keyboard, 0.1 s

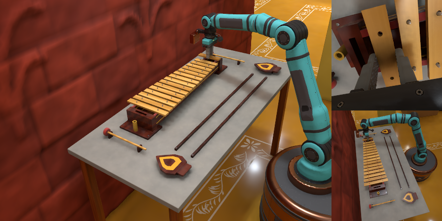R 226 918 1945, 0 100 0, -59 0 -81, 29. Base. Camera 1800, -3 56 83, 100 5 0

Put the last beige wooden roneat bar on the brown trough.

> f5 x29
